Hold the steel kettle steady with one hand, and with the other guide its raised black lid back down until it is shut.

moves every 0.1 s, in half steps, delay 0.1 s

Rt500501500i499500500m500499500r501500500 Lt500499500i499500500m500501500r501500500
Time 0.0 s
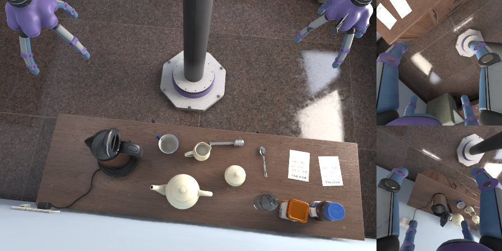C573 R399685375500600500590500457196t500390679i609500679m500609679r391500679 L626708394500600500400500492195t500610679i610500679m500390679r390500679

R500506490496498495500t500512500i488500500m500488500r512500500 L496510495497502505500t500488500i488500500m500512500r512500500
R500514474487494487500 L490526488490504510500i488500500m500512500r512500500
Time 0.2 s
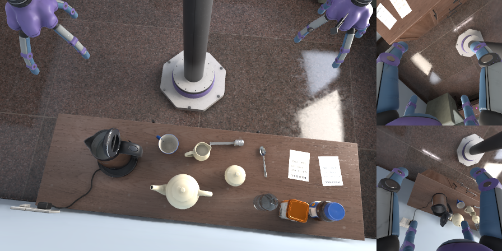C573 R399686375500600500590500457196t500391679i609500679m500608679r392500679 L626708394500600500400500492195t500609679i609500679m500391679r391500679

R504522461481490482500t500510500i489500500m500489500r511500500 L485540481485504517500t500490500i489500500m500511500r511500500
R508526452475488479500t500506499i490500499m500490499r510500499 L477544478482506519500t500494500i489500500m500511500r511500500
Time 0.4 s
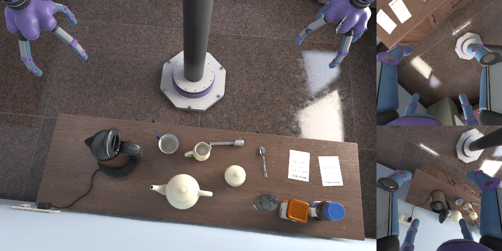C573 R399688371506600494591492460177t500402679i598500679m500598679r402500679 L625712392495600496400494494177t500599679i598500679m500401679r401500679

R518526449474486477500t500505500i489500500m500489500r511500500 L474546475481506521500t500495500i489500500m500511500r511500500
R525524449474484477500t500505500i489500500m500489500r511500500 L469544474481506521500t500495500i489500500m500511500r511500500
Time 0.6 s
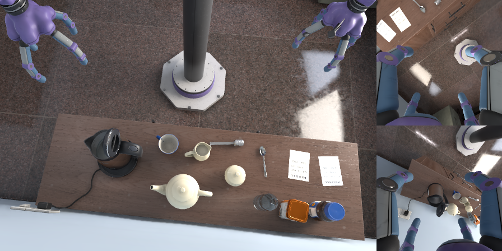C573 R401690366515598485592481466168t500405679i592500679m500592679r408500679 L622717389486598489401486497168t500595679i593500679m500407679r407500679

R534522449474484480500t500507500i488500500m500488500r512500500 L467544472479506522500t500494500i489500500m500511500r511500500
R541520452471484480500t500508500i489500500m500489500r511500500 L466544471478506520500t500492500i489500500m500511500r511500500
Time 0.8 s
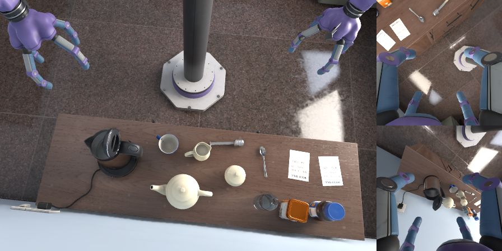C573 R404693360524595478592471474158t500408679i586500679m500586679r414500679 L618721386478596483402478500158t500592679i586500679m500414679r414500679

R545518453471486480500t500509500i489500500m500489500r511500500 L463542471478506520500t500492500i489500500m500511500r511500500
R547518457472486479500t500509500i488500500m500488500r512500500 L460542470480506519500t500491500i489500500m500512500r511500500
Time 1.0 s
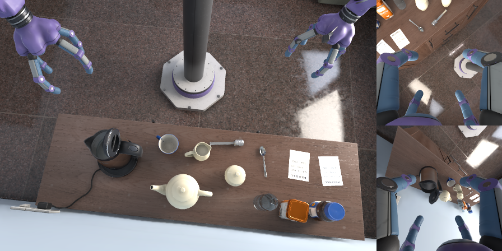C573 R409695354532590470591462483145t500414679i579500679m500579679r421500679 L614726382470592476405470505146t500587679i579500679m500421679r421500679

R545516461475488482500t500509500i488500500m500488500r512500500 L465538472481504518500t500491500i488500500m500512500r512500500
R538514467479490484500t500509500i488500500m500488500r512500500 L468532477483504514500t500491500i488500500m500512500r512500500
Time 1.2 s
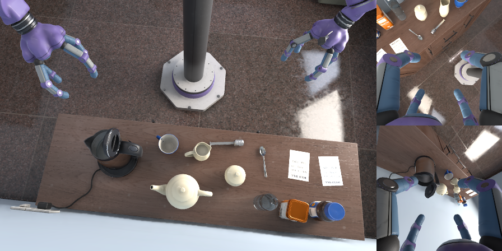C573 R414697350541584463588454492133t500419679i572500679m500572679r428500679 L610730379463588470407464509134t500581679i573500679m500427679r427500679

R534512472482492484500t500509500i488500500m500488500r512500500 L470526478486504511500t500491500i489500500m500511500r511500500
R534510475485492484500t500509500i488500500m500488500r512500500 L472526479486502511500t500491500i495500500m500505500r505500500
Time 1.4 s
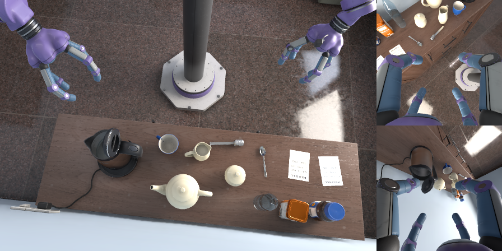C573 R418698346547578459586448498120t500425679i565500679m500565679r435500679 L606733377458584465409460513122t500576679i566500679m500435679r434500679

R535512474483492483500t500511500i495500500m500495500r505500500 L470524476486502511500t500489500i496500500m500504500r504500500
R538514474483494483500t500512500i495500500m500495500r505500500 L466526474486504514500t500488500
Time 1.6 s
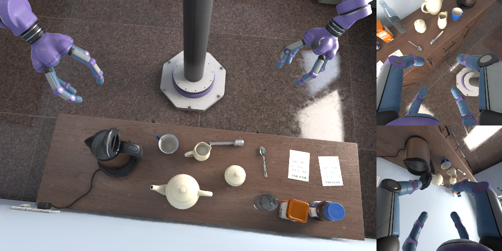C573 R422699344552573456582443504108t500431679i558500679m500558679r442500679 L603736374454580462411457516112t500570679i562500679m500438679r438500679

R541518472482494481500t500512500i497500500m500497500r503500500 L462526469486504514500t500497499i491500498m500509498r509500498
R545518473482492481500t500501499i495500499m500495499r505500499 L462524469484504513500t500498500i499500500m500501500r501500500
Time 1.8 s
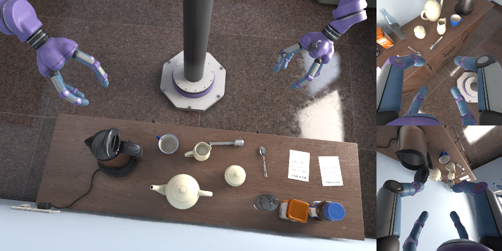C573 R427700341558567453578438510098t500439679i556500679m500556679r444500679 L599739371449575458414453520103t500562679i561500679m500440679r439500679

R550520475482492481500t500507499i486500497m500486497r514500497 L461522467484504513500t500498500
R552520478481492480500t500503499i496500499m500496499r504500499 L460524463484504513500
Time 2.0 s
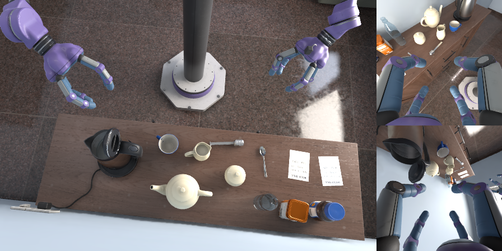C573 R432702338564559451573434517093t500441679i554500679m500554679r446500679 L595741368445570455417450524101t500563679i558500678m500443678r442500678

R556522480481492480500t500511498i489500497m500489497r511500497 L457522460483504514500
R557524485481494480500t500502501i507500502m500507502r493500502 L456520461486504514500
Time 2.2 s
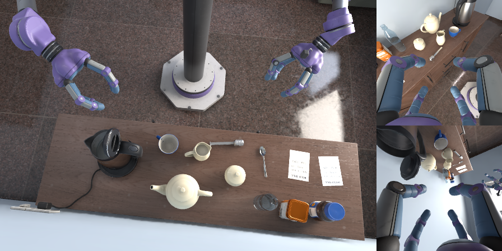C573 R438704336570550450567430524083t500445678i547500677m500547677r453500677 L590743363440565452420447529100t500560679i560500679m500441679r440500679

R558526489478494479500t500500501 L455520457487506513500
R559530496478496479500r492500502 L452520454487508513500
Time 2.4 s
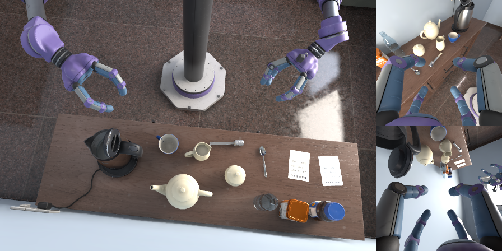C573 R444707334575541448561427531080t500448678i548500678m500548678r452500678 L585745359436559450423445533100t500560679i560500679m500440679r440500679

R559536503475500479500 L448520452487508513500
R559548509474506477500i501500500m500501500r499500500 L443520446487510513500
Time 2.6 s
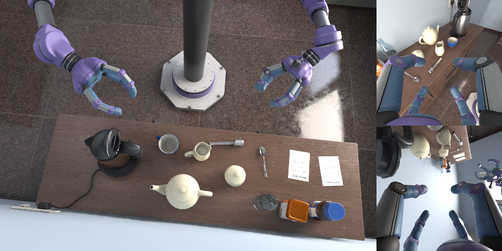C573 R451709334579530446555426538087t500447679i553500679m500553679r447500679 L580747354431553450428443539100t500560679i560500679m500440679r440500679

R547562516475512479500 L439520444489514512500
R535574521478520479500 L438518442490516510500
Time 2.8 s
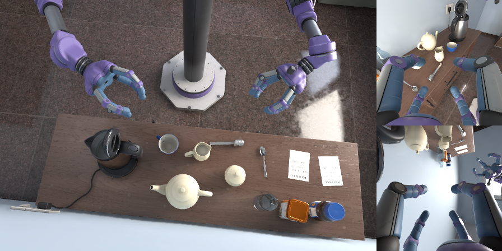C573 R458714335579518442550425544088t500447679i554500679m500554679r447500679 L573749348427547451433441545100t500560679i560500679m500440679r440500679

R517586525482528484500 L436516444492516509500
R502594524487532487500 L436516446492516506500
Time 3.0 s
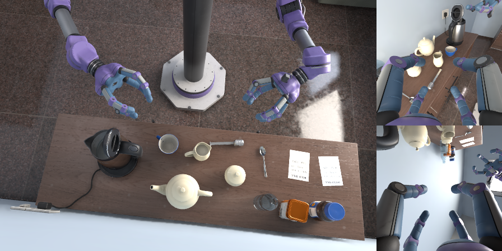C573 R461722337575507434548425546088t500447679i554500679m500554679r447500679 L566751341422542455438440551100t500560679i560500679m500440679r440500679

R489598524491534492500 L436516446494518505500
R482596522495536497500 L436514446497518505500
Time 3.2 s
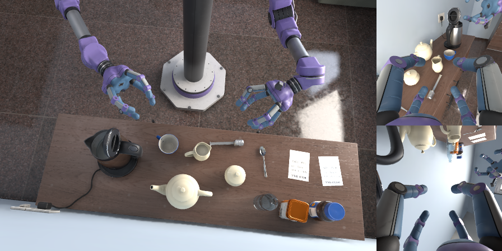C573 R460732339566500425550425544088t500447679i554500679m500554679r447500679 L559753336418539459443440557100t500560679i560500679m500440679r440500679

R478590520497538500500 L433514449500518503500
R478584518498538501500 L431514450501518502500
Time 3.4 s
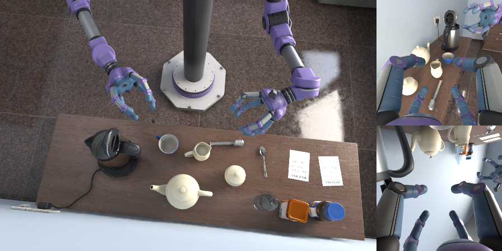C573 R458742341555498416555426538088t500447679i554500679m500554679r447500679 L551754330414537465449440561100t500560679i560500679m500440679r440500679

R477578513500536503500 L431512453502518499500
R478570508501534502500 L433510456503516497500
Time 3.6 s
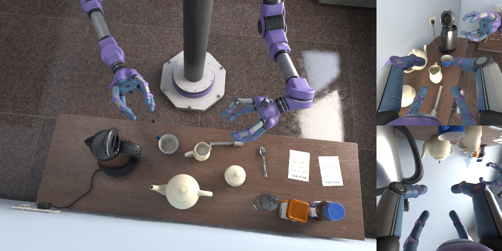C573 R455751342542497409560426530088t500447679i554500679m500554679r447500679 L544756325411536472454439565100t500560679i560500679m500440679r440500679

R481560502501532502500 L436510462505514496500
R487550497503530503500 L441508468505514496500
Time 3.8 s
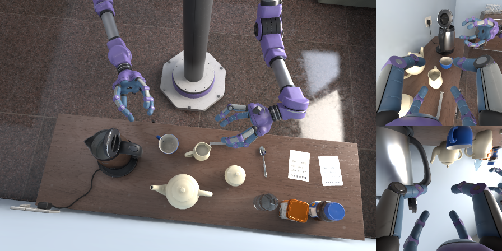C573 R452758343530497405564427522088t500447679i554500679m500554679r447500679 L536757321410537478458438567100t500560679i560500679m500440679r440500679

R491544492504528502500 L445506473505512496500
R493542485507528502500 L440506471505510496500
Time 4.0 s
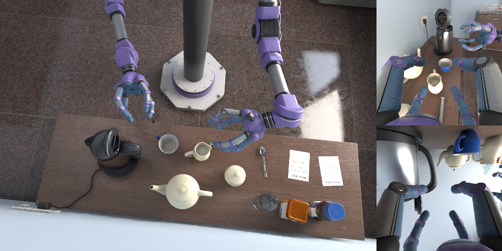C573 R451763342519498402567427515088t500447679i554500679m500554679r447500679 L530758318409538484462438568100t500560679i560500679m500440679r440500679

R498542476510532502500 L429506470506510495500
R503538462514534501500 L421502469505510493500
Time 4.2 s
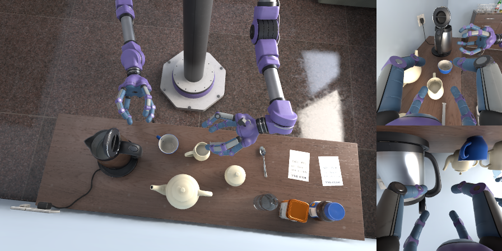C573 R450768340508500400569428505088t500447679i554500679m500554679r447500679 L523759315409540489464437568100t500560679i560500679m500440679r440500679

R508532452518534501500 L418500471503508495500
R514524447523528500500 L421500476503506495500
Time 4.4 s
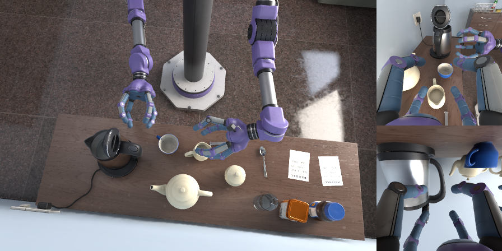C573 R450772335495506400569428493088t500446679i554500679m500554679r447500679 L514759311409541493466436569100t500560679i560500679m500440679r440500679

R523518446526522497500 L427498480501504494500
R525510451526516497500 L436498485498504494500
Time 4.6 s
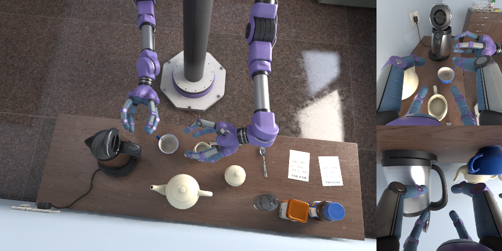C573 R452775329485514402567429480088t500446679i554500679m500554679r447500679 L505759309410543496467435569100t500560679i560500679m500440679r440500679

R525506461523508500500 L450500489498502494500
R520502476514504499500 L468500492
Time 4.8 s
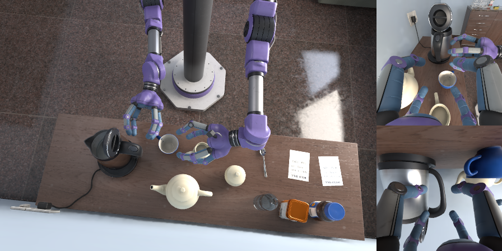C573 R454776324480523405566431470088t500446679i554500679m500554679r447500679 L499759308410544498467437570100t500560679i560500679m500440679r440500679

R508500491507502499500
hold
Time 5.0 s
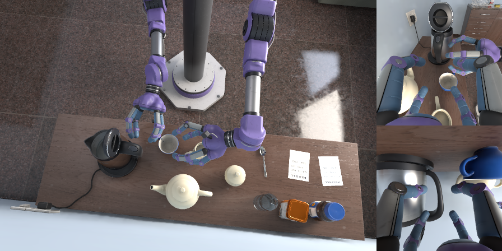C573 R456777322479527406565432466088t500446679i554500679m500554679r447500679 L496759307411545498466437570100t500560679i560500679m500440679r440500679

L500502500
hold
